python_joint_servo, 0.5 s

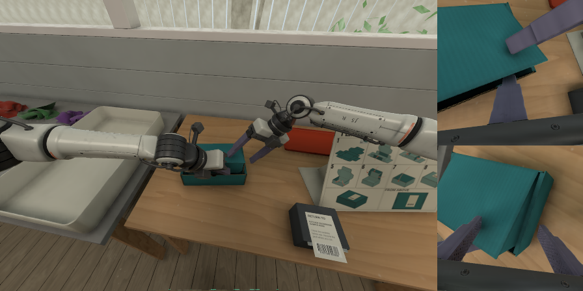R joints 83 42 -92 90 -73 60 -147, 511 -91 912, 2 52 -85, 14 -85 -51, 100. L joints 85 33 -103 116 -123 46 -93, 450 -29 904, 32 -51 -80, -23 -86 46, 0. Torso joints 377. Base. Head 0 46. Camera 150 0 1347, 70 0 -72, 0 -100 0
right.servo_j([1.444, 0.731, -1.603, 1.563, -1.272, 1.049, -2.567])
right.gripper.move(0.100)
left.servo_j([1.491, 0.572, -1.792, 2.023, -2.139, 0.811, -1.620])
left.gripper.move(0.000)
torso.move(0.377)
base.move(0.000, 0.000, 0.000)
head.move(-0.001, 0.802)

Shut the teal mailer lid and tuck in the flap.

right.servo_j([1.438, 0.724, -1.612, 1.564, -1.285, 1.048, -2.569])
left.servo_j([1.486, 0.573, -1.790, 2.028, -2.159, 0.810, -1.611])
head.move(-0.003, 0.802)
